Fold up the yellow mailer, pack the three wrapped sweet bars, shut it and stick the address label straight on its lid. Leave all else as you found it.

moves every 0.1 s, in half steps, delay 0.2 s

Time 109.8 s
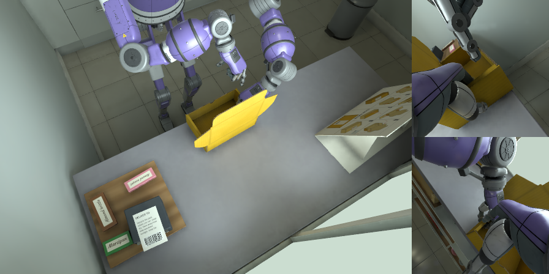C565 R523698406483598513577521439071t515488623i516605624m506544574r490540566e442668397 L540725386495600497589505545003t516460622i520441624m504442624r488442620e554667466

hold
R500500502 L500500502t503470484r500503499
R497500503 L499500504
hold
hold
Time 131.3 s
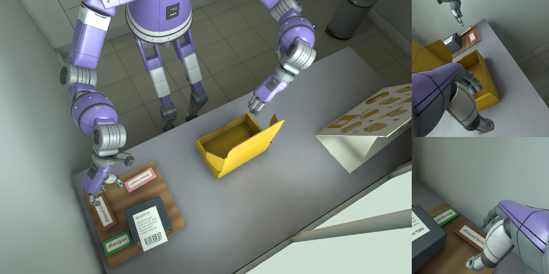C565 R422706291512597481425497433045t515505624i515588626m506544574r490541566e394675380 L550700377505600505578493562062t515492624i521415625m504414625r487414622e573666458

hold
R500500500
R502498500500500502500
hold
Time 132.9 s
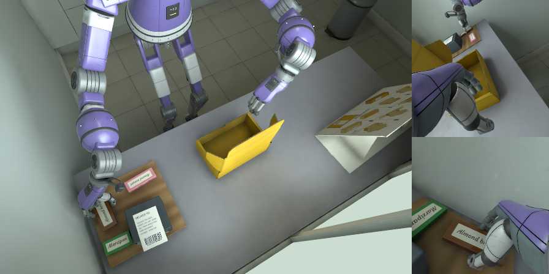C565 R414726283513597480416500446035t515513624i515581626m506544574r490541566e402677378 L550700377505600505578493562062t515492624i521415625m504414625r487414622e573666458

Rt501506499i501492499m500500497r500500497
Rt501509499i502487498
Rm500500497r500500497
Rt500513498i501486498m500500497r500500497
Rt500514498m500500497
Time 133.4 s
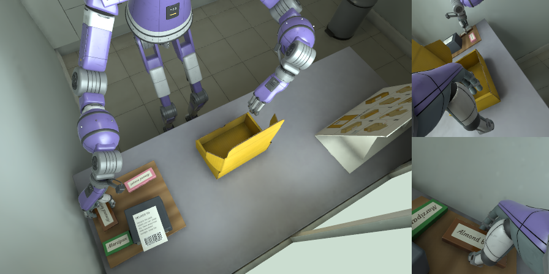C565 R414727283513597479416500446030t515515624i515578625m506544572r490541563e403677378 L550700377505600505578493562062t515492624i521415625m504414625r487414622e573666458

R500498500m500500497r500500497
R499484504m500500497r500501497
R497464505
R494442509500498500500t501513498m500500497r500501498e471486501
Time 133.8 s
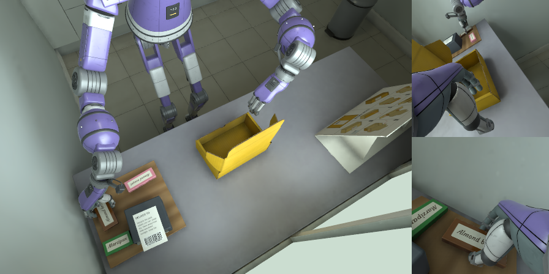C565 R414727283513597479416500446030t515516624i515578625m506544568r490541560e403677378 L550700377505600505578493562062t515492624i521415625m504414625r487414622e573666458

R493426513500496500500
R494412515500494500500m500500497r500501498
R501410519500490500500
R518430527502482500500
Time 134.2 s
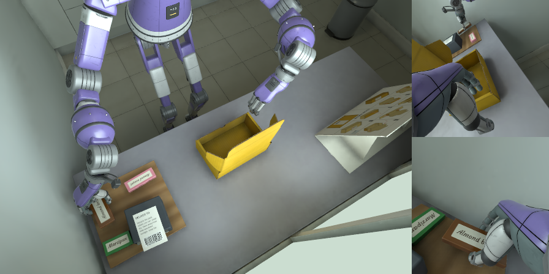C565 R413716285513597479416500445030t515516624i515578625m507544565r490542557e398675378 L550700377505600505578493562062t515492624i521415625m504414625r487414622e573666458

R537458534502474500500
R555480541500466500500
R567498544500462498500e480506522
R575506546500460498500e485506519
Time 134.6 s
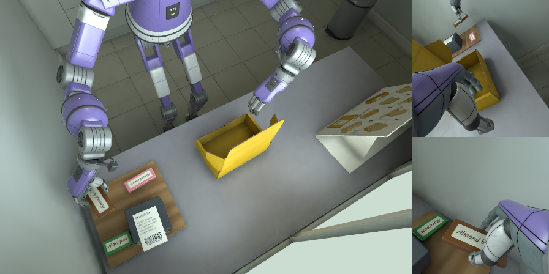C565 R416702290515597481423499436030t515516624i515578625m507544563r490543556e392673380 L550700377505600505578493562062t515492624i521415625m504414625r487414622e573666458

R575506546500460500500
R573506546500460500500
R575506546502460500500
R577506547502460499500
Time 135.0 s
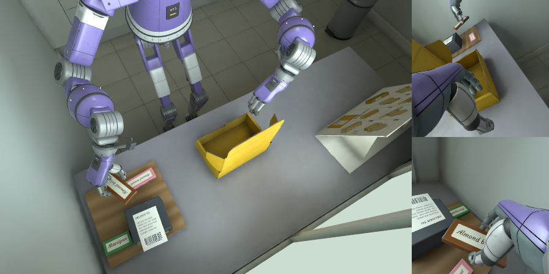C565 R429702298519597485441500419030t515516624i515578625m507544563r490543556e389675384 L550700377505600505578493562062t515492624i521415625m504414625r487414622e573666458

R575506546500460498500
R575506546500460498500
R573504546500460500500e502502499
R575504546500460500500e505500495
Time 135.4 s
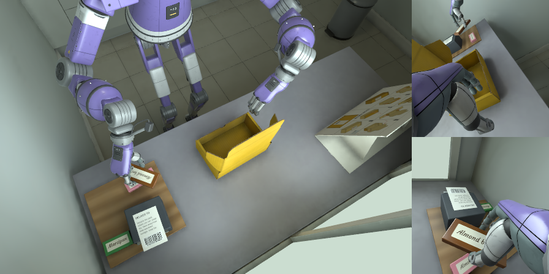C565 R447703309523597493470500405030t515516624i515578625m507544563r490543556e389676386 L550700377505600505578493562062t515492624i521415625m504414625r487414622e573666458

R573504546500462500500
R577506547500460498500
R577506547500460498500
R579504547500460498500
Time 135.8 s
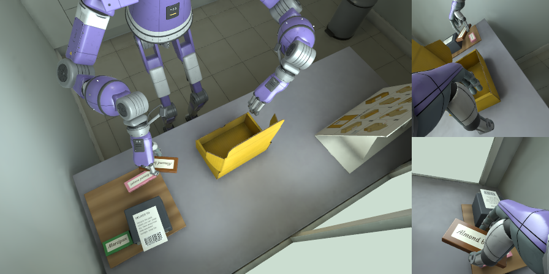C565 R462704319524597499497500400030t515516624i515578625m507544563r490543556e391677386 L550700377505600505578493562062t515492624i521415625m504414625r487414622e573666458

R582502550500462500500
R589502556500464500500
R593500557500466500500
R594500553502470500500
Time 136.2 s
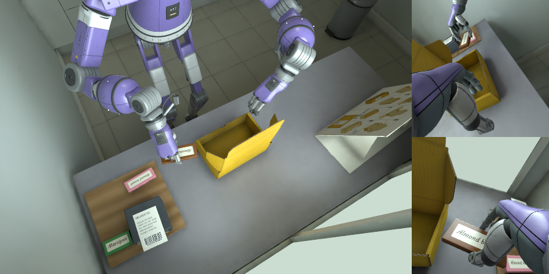C565 R479705329523597506525500403030t515516624i515578625m507544563r490543556e396679384 L550700377505600505578493562062t515492624i521415625m504414625r487414622e573666458

R598500552502472500500
R602500545500478498500
R603498535500486498500e584506489
R607498526
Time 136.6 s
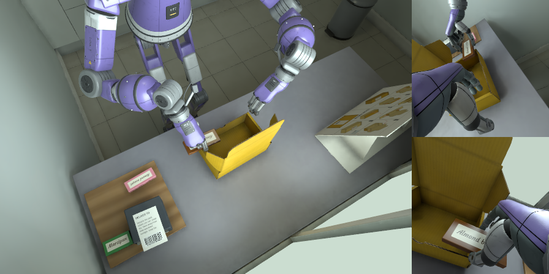C565 R499706341521597511547501412030t515516624i515578625m507544563r490543556e410682382 L550700377505600505578493562062t515492624i521415625m504414625r487414622e573666458

R601498518500498500500
R565500511
R524498504
hold
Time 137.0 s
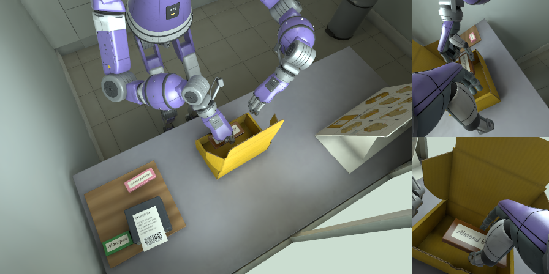C565 R520706346520597513552501415030t515516624i515578625m507544563r490543556e429683380 L550700377505600505578493562062t515492624i521415625m504414625r487414622e573666458

R498500500
R500504498
R503522497
R501544494t502513498m500501500
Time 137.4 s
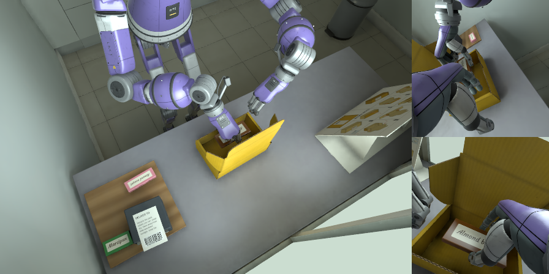C565 R523705347520597513552500415030t515516624i515578625m507544563r490543556e431683380 L550700377505600505578493562062t515492624i521415625m504414625r487414622e572666458

R503554495
R504554493
R506556493
R503554495
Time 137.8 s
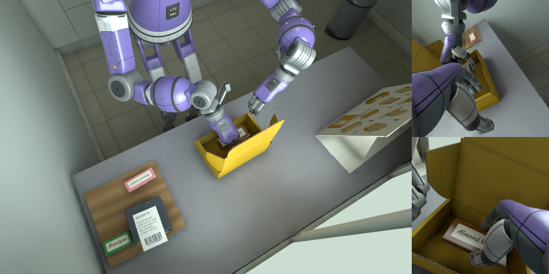C565 R524713346520597513552501415030t516516624i515578625m507545563r490543556e431685382 L550700377505600505578493562062t515492624i521415625m504414625r487414622e573666458

R503544497
R503534497
R502526499
R500520500
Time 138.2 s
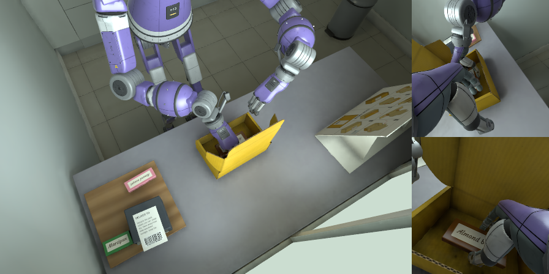C565 R525724345520597513553501415030t516516624i515578625m507545563r490543556e431686384 L550700377505600505578493562062t515492624i521415625m504414625r487414622e573666458

R498512500
hold
R500500500
hold
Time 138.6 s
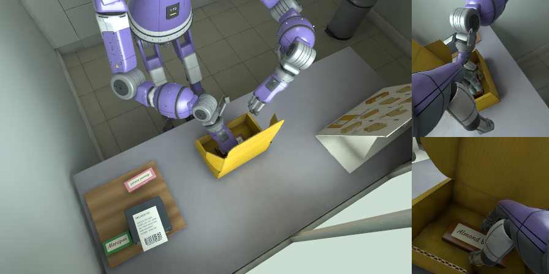C565 R525728344520597513552501415030t516516624i515578625m507545563r490543556e432687386 L550700377505600505578493562062t515492624i521415625m504414625r487414622e573666458

Rt500510499i501490499
Rt500503500i500497500
Rt500499500i500501500
Rt500499500i500501500
Rt500498500i500502500
Rt500498500i500502500
Rt500495500i500505500m500499502r500499502
Rt500493500i500506500m500499505r500499505
Rt500495500i500505500m500498507r500498506
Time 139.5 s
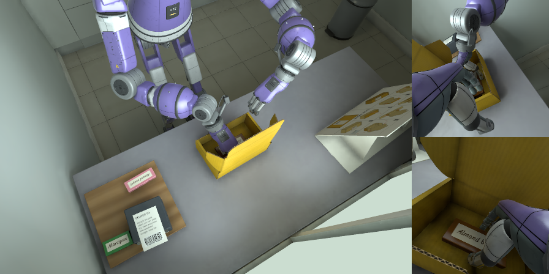C565 R525728344521597513552500415035t516513624i515580625m507545563r490543556e432687386 L550700377505600505578493562062t515492624i521415625m504414625r487414622e573666458

Rm500499507r500498506
R500494500m500500506r500499505
R500466502e495492486
R498434501t499500500r500500502
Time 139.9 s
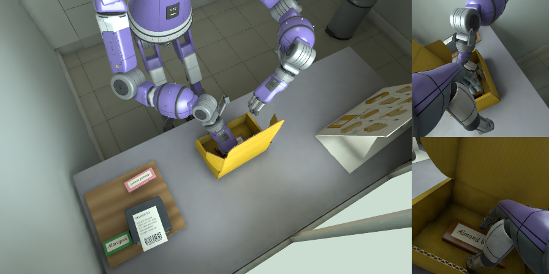C565 R525728344520597513552500415042t516507624i515586625m507543570r490540562e432687386 L550700377505600505578493562062t515492624i521415625m504414625r487414622e573666458

R495416503
R491416504498500501500
R474428506492500506500t500505500i500495500
R455442505489500512500t500501500i500499500
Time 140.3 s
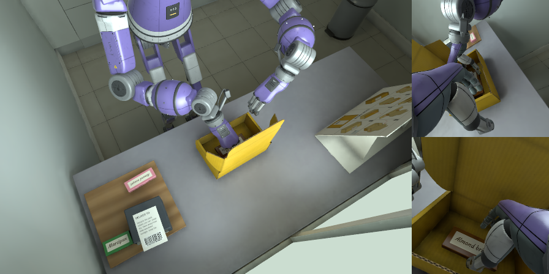C565 R525717345521597513552500415043t515507624i515587625m507543574r490540566e431685382 L550700377505600505578493562062t515492624i521415625m504414625r487414622e573666458

R431456503483500516500t500504500i500496500
R412468498479500519500t500499500i500502500
R402480487481500518500
R404488473486500513500e421478486
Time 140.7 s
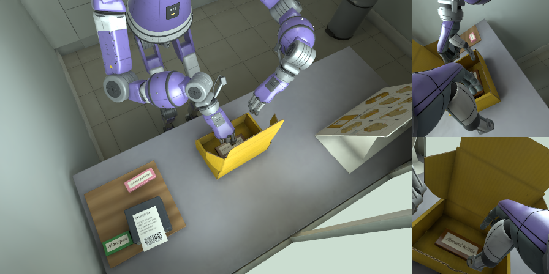C565 R518705345516599507552497415040t515509624i515584625m507543574r490540566e426683379 L550700377505600505578493562062t515492624i521415625m504414625r487414622e573666458

R403492459494500509500t500499500
R404496448
R409500445
R411502446
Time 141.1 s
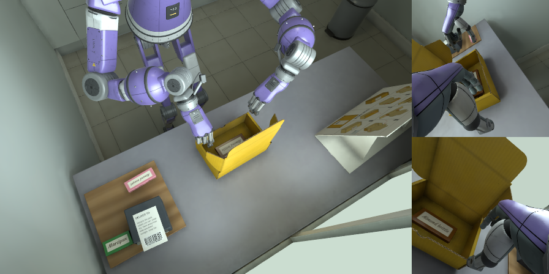C565 R496701340505600494553493415041t515508624i515586625m507543574r490540566e410679377 L550700377505600505578493562062t515492624i521415625m504414625r487414622e573666458

R418506450501500502500
R423508455
R424512460501500502500
R425514464503500503500
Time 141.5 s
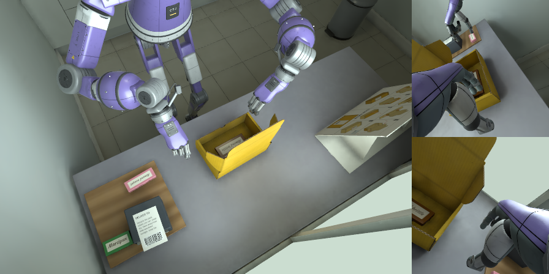C565 R477701330504600495553494415041t515508624i515586625m507543574r490540566e393672378 L550700377505600504578493562062t515492624i521415625m504414625r487414622e573666458

R428516465504498501500e449458507
R429516463504498501500e451456506
R428516465503498503500
R427516465
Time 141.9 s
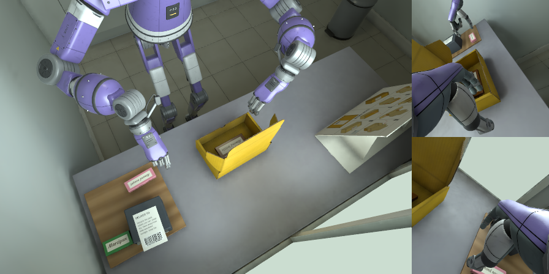C565 R461704322502600497554496416041t515508624i515586625m507543574r490540566e381664380 L550700377505600505578493562062t515492624i521415625m504414625r487414622e573666458

R427514463501500502500
R432514466503500503500
R456508478
hold
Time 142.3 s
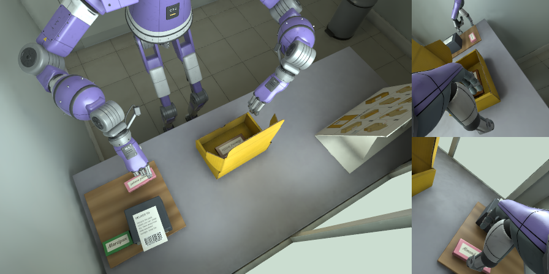C565 R446707315501600499554499416041t515508624i515586625m507543574r490540566e373656382 L550700377505600505578493562062t515492624i521415625m504414625r487414622e573666458

R498502500500500500500
hold
hold
R502524499
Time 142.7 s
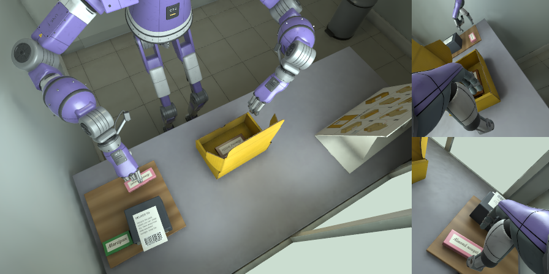C565 R441708312500600500555500416041t515508624i515586625m507543574r490540566e371654382 L550700377505600505578493562062t515492624i521415625m504414625r487414622e573666458

R502548499
R505558497
R503552497
R503544497
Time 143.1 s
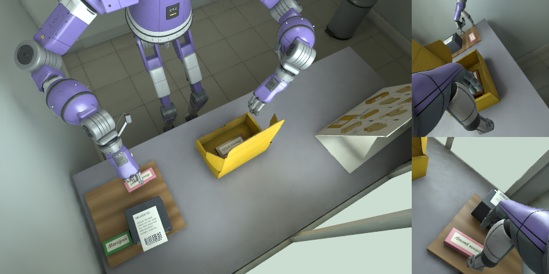C565 R441713312500600500555500416041t515508624i515586625m507543574r490540566e373656382 L550700377505600505578493562062t515492624i521415625m504414625r487414622e573666458

R501540496t500502500i500498500
R503534497t500508500i500492500
R503532497t500511500i500488500
R502520499t500511500i500488500
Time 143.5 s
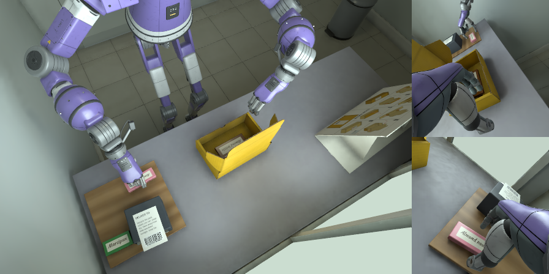C565 R441722311500600500555500416041t515508624i515585625m507543574r490540566e376662383 L550700377505600505578493562062t515492624i521415625m504414625r487414622e573666458

Rt500509500i500489500
Rt500508500i500494500
Rt500499499i500497499
Rt501504499i501493498m500500499r500501499
